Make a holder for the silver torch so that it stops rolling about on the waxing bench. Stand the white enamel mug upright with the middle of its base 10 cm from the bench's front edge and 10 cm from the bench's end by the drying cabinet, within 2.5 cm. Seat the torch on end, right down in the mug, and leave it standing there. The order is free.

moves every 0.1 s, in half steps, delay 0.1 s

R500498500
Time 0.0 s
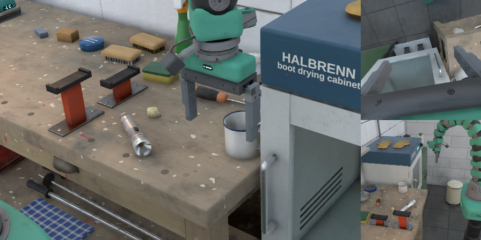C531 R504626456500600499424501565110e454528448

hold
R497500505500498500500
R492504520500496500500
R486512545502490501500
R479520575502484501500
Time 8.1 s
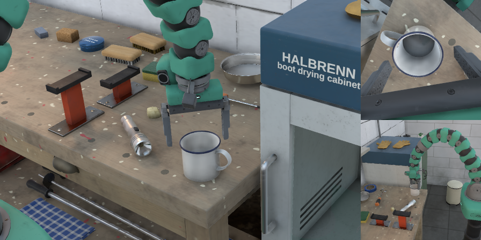C531 R494665522500600502401500485110e464555496

R457442536523486503495
R446466544530488507500
R440486548534490508491
R436504550533492510500
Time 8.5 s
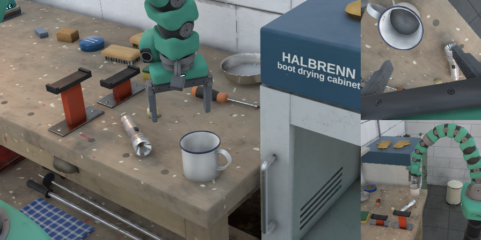C531 R482660532495597524403501476101e461549486

R435512552534492508489
R431524552535492511500
R430534554533492510488
R434548549529494508500
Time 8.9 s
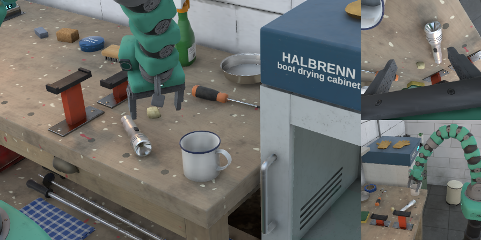C531 R469665542487589544404500471078e466559478

R440554541525494508495
R459544528517496506500
R473530518510498503500
R486514506
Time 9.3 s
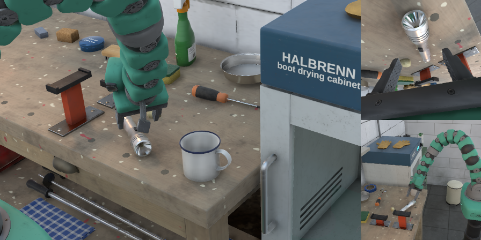C531 R459676549482582554405500468073e471573476

hold
R500498500
hold
hold
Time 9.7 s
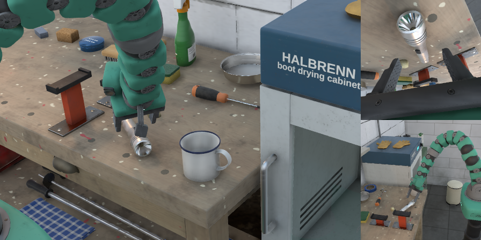C531 R459676549482582555405501468073e471574476

hold
R499506506
R498516512499500502500
R495530522
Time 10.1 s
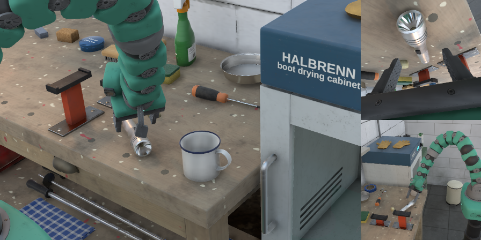C531 R459679551482582554405500468073e472576477

R493542528
R489546530
R490540529
R493530521
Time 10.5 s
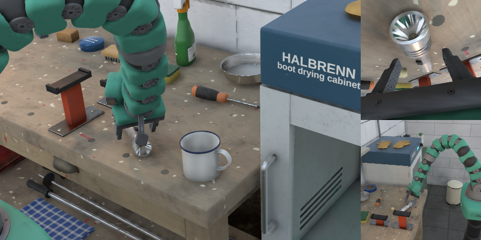C531 R457689558481582554405499468073e473585485

R495520513
R497508505
R497500501
hold
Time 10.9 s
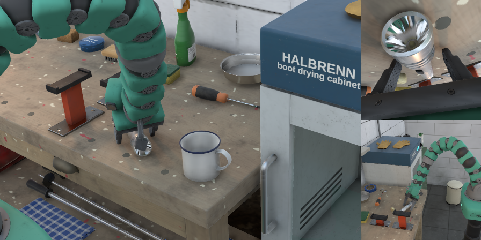C531 R457691559481582554405500468073e473588487

hold
R500498500500500500460
R500498500500500500460
R498496499500500500460
R498496499500500500460
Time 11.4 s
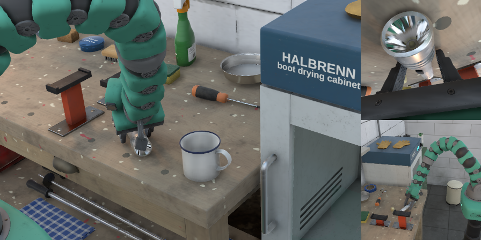C531 R457691559481582554405499468033e473588487

R500498500500500500467
hold
hold
hold
R499496497
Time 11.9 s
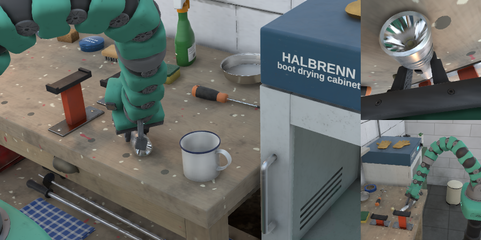C531 R457691559481582554405499468029e473588488

R502482496496498498500
R505462494491498495500
R509436487481498493500
R515416479473496491500
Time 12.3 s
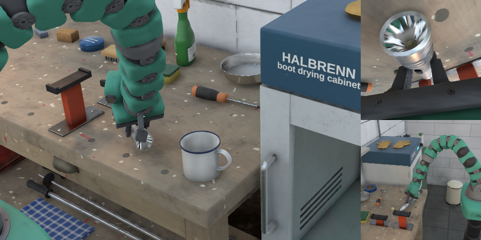C531 R459681557484588545406500467029e468577492

R524414474468496488500
R528426467464496486500
R533438467464494486500
R534444468464494486500
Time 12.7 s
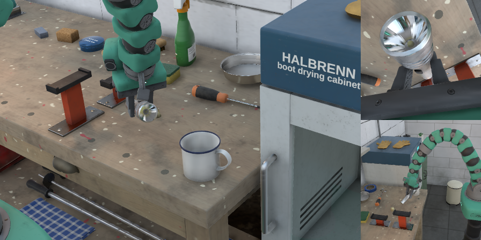C531 R464667551491597524407500464029e454555502

R534454466464496486500
R536458465464496483500
R538462461464494483500
R539462464465494484500
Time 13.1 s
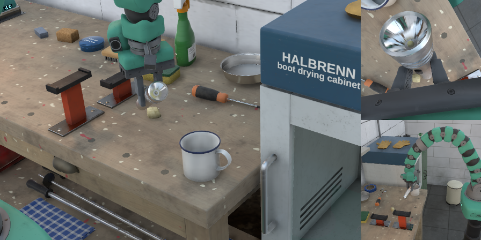C531 R473657542503600494409501459029e444549511

R538466461465496484500
R540468462464496483500
R540468462464494483500
R539472459465496484500
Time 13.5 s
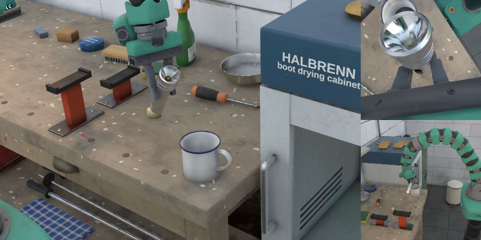C531 R481651534515594469410500456029e439550519

R540474462466496483500
R541476465464494482500
R538478461464494482500
R539480464466494483500
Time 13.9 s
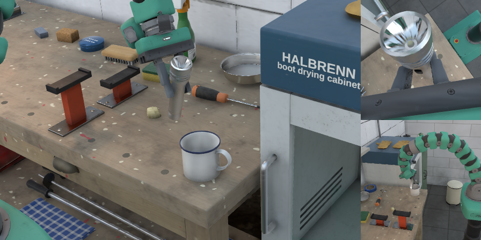C531 R489647527527582450411500454029e436556526

R536488465466496483500
R533496470469496482500
R524500474475496487500
R515502483484498492500
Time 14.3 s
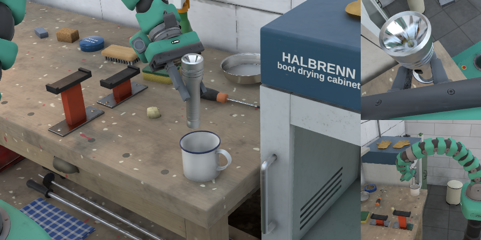C531 R496646520537564433413499451029e436566532

R509500491492498494500
hold
hold
hold
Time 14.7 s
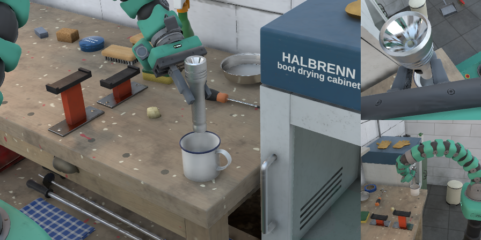C531 R497646519539562432413500450029e435568533

R498512499
R498530499500502500500
R498550499
R498566499
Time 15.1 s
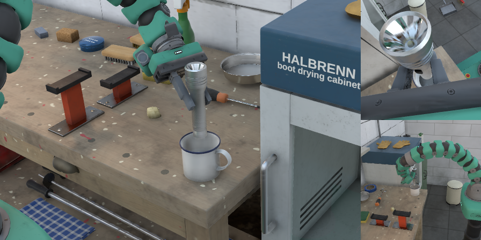C531 R497653519539561431413500451029e437573535

R498572499
R499568497
R499554497
R498534499502500501500
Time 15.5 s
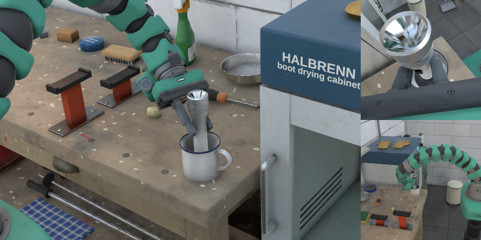C531 R497669519538561431413500451029e440584538

R498514499
hold
hold
hold
hold
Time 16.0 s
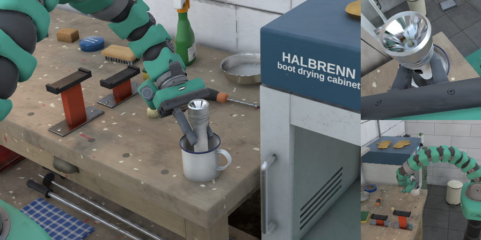C531 R497671519538562432413500451029e441585538

R500500500
R500506500
R498508499
R498496499
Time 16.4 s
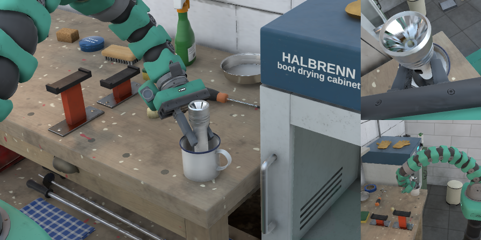C531 R497672519539562431413500451029e441586538

hold
hold
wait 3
R498498499500500500516
hold
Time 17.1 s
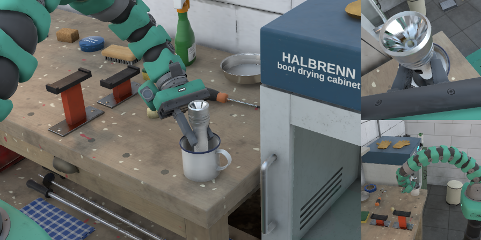C531 R497672519538562432413500451029e441586538

hold
hold
hold
R495490506
